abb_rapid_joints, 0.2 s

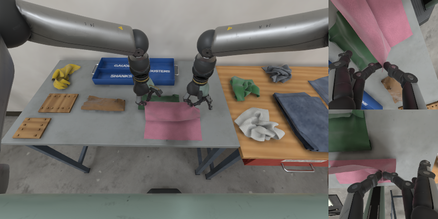R joints 109 25 -122 98 -64 14 -109, 542 -142 131, -1 0 -100, 0 -100 0, 0, tips 0 -11 143, 23 88 141, 0 5 144, -23 78 145. L joints 109 15 -124 92 -61 18 127, 555 89 130, -1 0 -100, -79 62 1, 0, tips 0 9 144, 23 -77 146, 0 -7 146, -23 -78 145. Torso joints 808. Base. Head 0 54. Camera 129 0 665, 58 0 -82, 0 -100 0
T_ROB_R: MoveAbsJ [108.7,24.5,-121.9,97.8,-64.4,13.7,-108.6], vmax, fine, tool0;
T_ROB_R: g_MoveTo 0.0;
T_ROB_R: Set_thumb [0.0,-11.3,143.5];
T_ROB_R: Set_index [23.0,87.6,141.0];
T_ROB_R: Set_middle [0.0,5.1,143.7];
T_ROB_R: Set_ring [-23.0,78.0,145.2];
T_ROB_L: MoveAbsJ [109.1,15.5,-123.6,91.8,-61.3,17.8,127.2], vmax, fine, tool0;
T_ROB_L: g_MoveTo 0.0;
T_ROB_L: Set_thumb [0.0,9.1,143.7];
T_ROB_L: Set_index [23.0,-77.4,145.5];
T_ROB_L: Set_middle [0.0,-7.2,145.8];
T_ROB_L: Set_ring [-23.0,-77.7,144.8];
Set_torso [808.4];
Set_base [0.0,0.0,0.0];
Set_head [0.0,54.4];

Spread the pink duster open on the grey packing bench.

T_ROB_R: MoveAbsJ [108.2,22.3,-122.3,91.7,-64.5,15.9,-112.0], vmax, fine, tool0;
T_ROB_R: Set_thumb [0.0,0.2,138.3];
T_ROB_R: Set_index [23.0,89.2,140.3];
T_ROB_R: Set_middle [0.0,-10.6,135.7];
T_ROB_R: Set_ring [-23.0,78.2,145.2];
T_ROB_L: MoveAbsJ [108.5,13.4,-124.2,85.5,-61.7,20.3,123.6], vmax, fine, tool0;
T_ROB_L: Set_thumb [0.0,-2.5,138.5];
T_ROB_L: Set_index [23.0,-77.8,145.0];
T_ROB_L: Set_middle [0.0,13.6,134.8];
T_ROB_L: Set_ring [-23.0,-78.1,144.9];
Set_base [-0.1,0.0,0.0];
Set_head [-0.2,54.4];
